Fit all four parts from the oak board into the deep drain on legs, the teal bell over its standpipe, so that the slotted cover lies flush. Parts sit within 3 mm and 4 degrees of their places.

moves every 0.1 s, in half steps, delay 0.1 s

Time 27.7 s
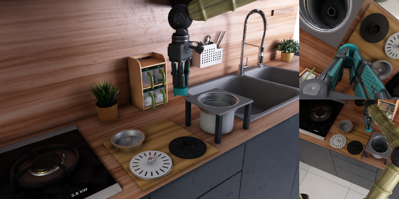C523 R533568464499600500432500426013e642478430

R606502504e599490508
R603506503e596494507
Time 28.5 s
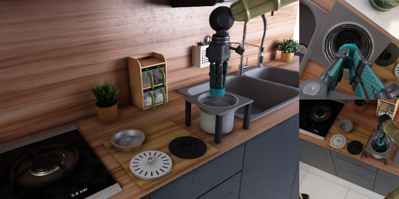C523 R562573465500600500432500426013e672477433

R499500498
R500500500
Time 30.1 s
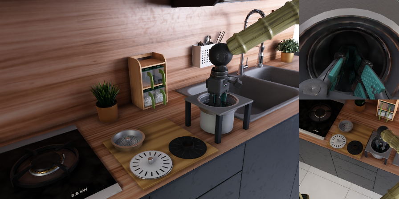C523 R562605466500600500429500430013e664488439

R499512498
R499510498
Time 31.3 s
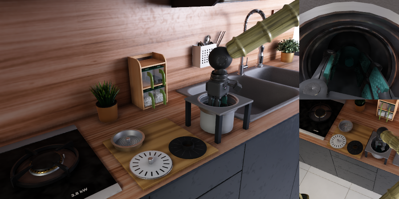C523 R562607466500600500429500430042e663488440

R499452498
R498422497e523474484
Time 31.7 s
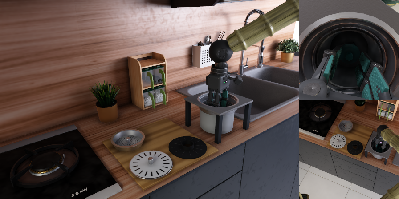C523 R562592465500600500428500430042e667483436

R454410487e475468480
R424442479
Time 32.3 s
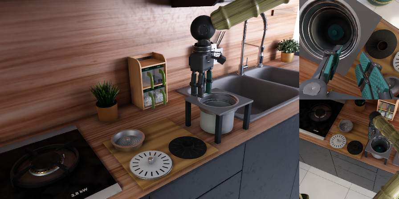C523 R539578459501600500429501430042e645478431

R395504473
R394512471
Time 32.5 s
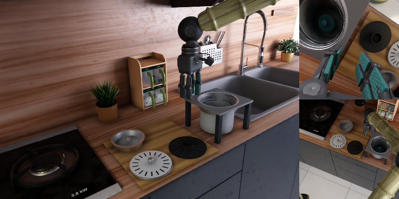C523 R525579456501600500429501430042e634479429

R395522470e405530488
R399532473
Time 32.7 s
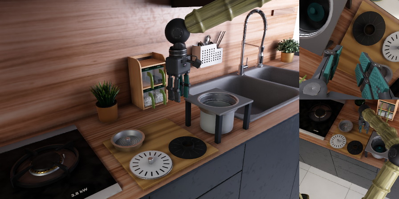C523 R516580453501600500429501430042e623482427

R404540477
R403542475
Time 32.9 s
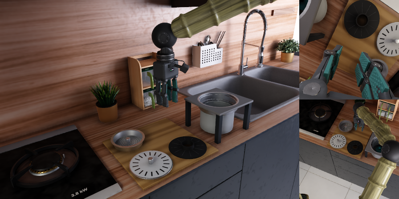C523 R503585450501600500428501430042e613486425

R403542475
R403544475e411558477
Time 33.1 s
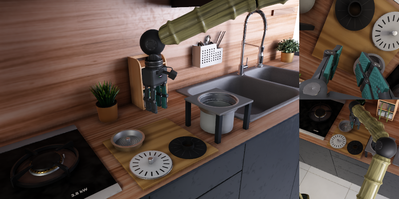C523 R492589447501600500428501430042e602491422

R408548477
R417556481
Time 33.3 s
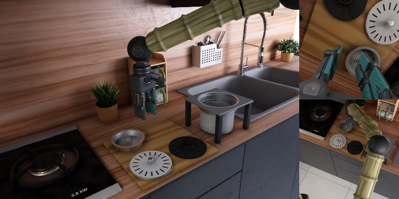C523 R484593445501600500429501430042e593498420

R430556483
R454548487
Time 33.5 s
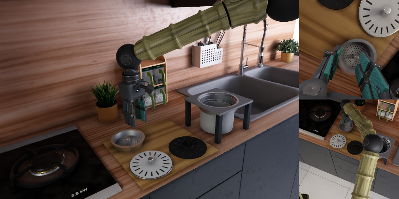C523 R474601442501600500429501430042e585505417

R476536495
R493520500
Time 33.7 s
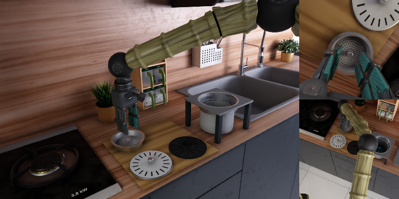C523 R471604442501600500429501430042e582508416

hold
hold
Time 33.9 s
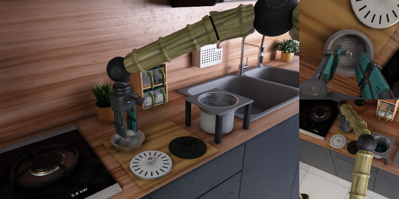C523 R471606442500600500429500430042e582509415

hold
hold
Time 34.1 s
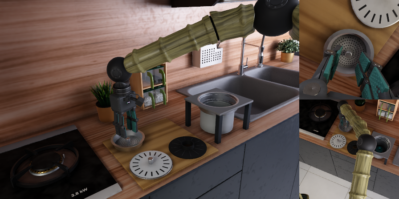C523 R471606441500600500429500430042e582508415

R502500503
hold
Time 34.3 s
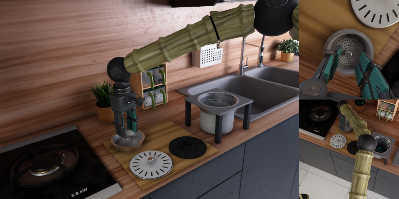C523 R471606442500600500429500430042e582508416

hold
hold
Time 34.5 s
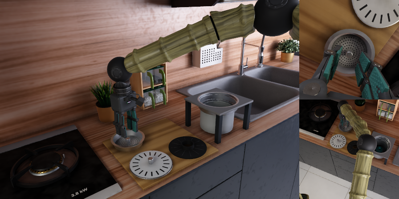C523 R471606442500600500429500430042e582508416

R500518500
R500534500
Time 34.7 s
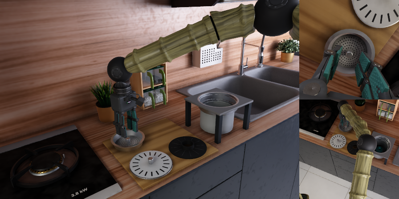C523 R471606442500600500429500430042e582509416

R500540500e498524508
R500534500
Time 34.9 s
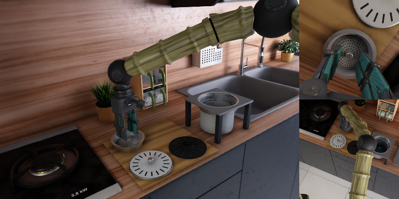C523 R471611442500600500429501430042e581512416

R502526499
R499516498
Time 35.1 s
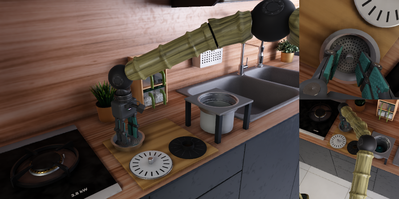C523 R471614442500600500428500430042e581513417

R499508498
hold
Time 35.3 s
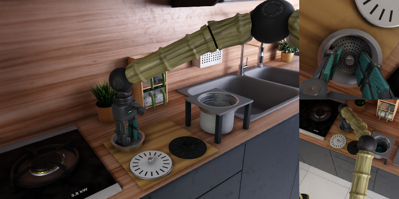C523 R471615442500600500429500430042e580514417

R502500499500500500460
R502498499500500500460
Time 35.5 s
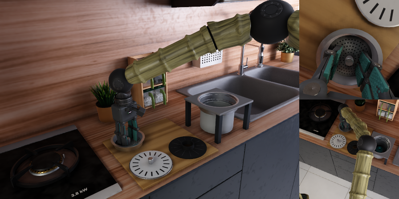C523 R471616442500600500429500430041e580514417

R500498500500500500460
hold
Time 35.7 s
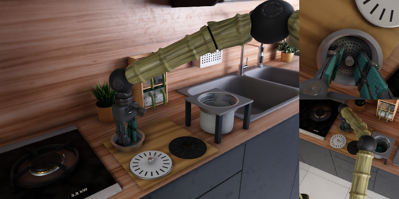C523 R471615442500600500428500430014e581514417

hold
hold
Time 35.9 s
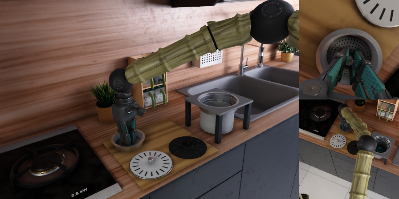C523 R471615442500600500428500430014e580514417

hold
hold
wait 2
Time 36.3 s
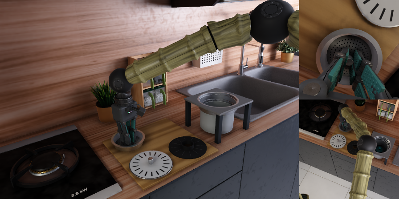C523 R471615442500600500429500430014e580514417

R499498498
hold
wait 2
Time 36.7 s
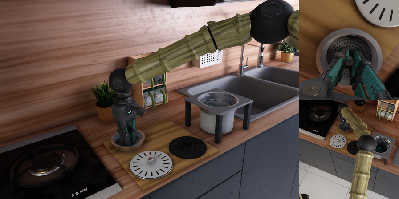C523 R471615442500600500429500430014e580514417

R509480499
R521460504
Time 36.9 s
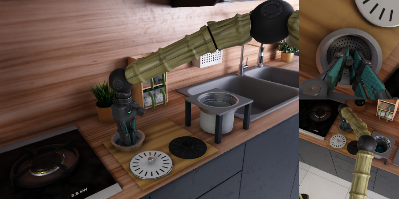C523 R472614442500600500429500430014e581513417

R543438510
R561426514e564438523
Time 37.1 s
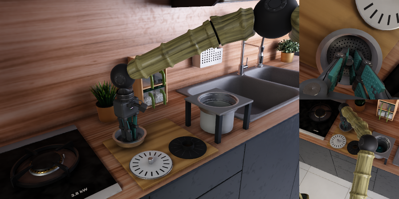C523 R476608443500600501429500430014e585507418

R574424517
R581430520
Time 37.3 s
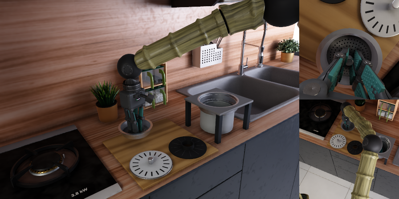C523 R485598445500600501429500430014e594500421

R584432521
R583432519e585446520
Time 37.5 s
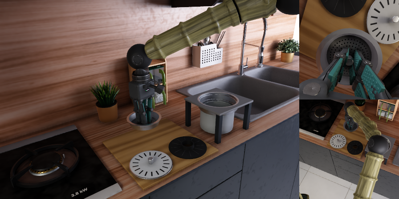C523 R492593447500600501429500430014e603493423

R583432519
R585436520
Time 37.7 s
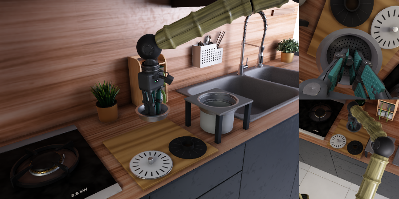C523 R503584450500600501429500430014e612487425

R589442523
R592452523e592466516
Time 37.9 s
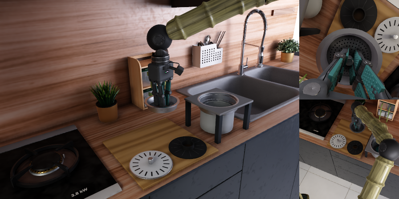C523 R513579453500600501429500430014e621482426

R597466525e597476520
R603482526
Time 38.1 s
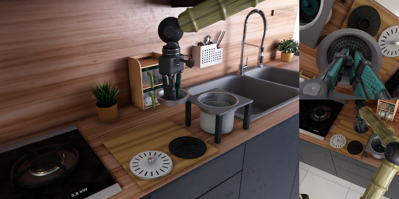C523 R521576455500600501429500430014e632479428

R604492525
R603498524e596492514
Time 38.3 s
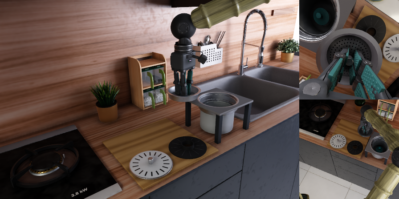C523 R532575457499600500429500430014e642477430

R604502525e597500516
R603506526e595504512
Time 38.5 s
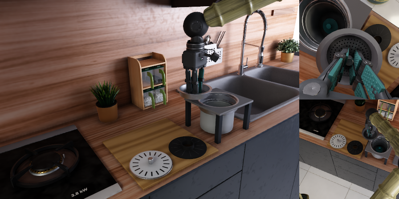C523 R546576461500600500429500430014e653477432

R595514524
R583524519
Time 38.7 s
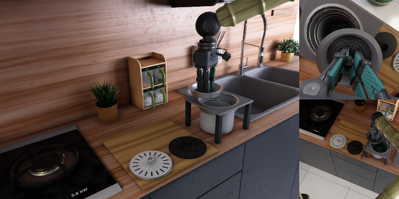C523 R553577463500600500428500430014e663477433

R559524515
R534520508
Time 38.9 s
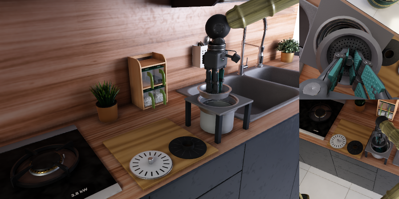C523 R561580465500600500429500430014e668478433

R515510503
hold
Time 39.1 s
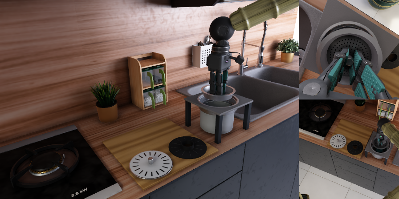C523 R562581465500600500429500430014e670479434

hold
hold
R498520501e499512510
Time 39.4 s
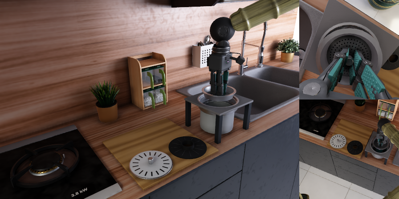C523 R563581465500600500429500430014e670479433

R498542501
R498556501
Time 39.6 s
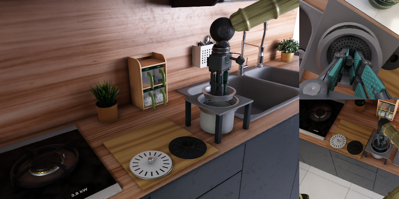C523 R562586465500600500429500430014e669481435

R498554501
R501546497
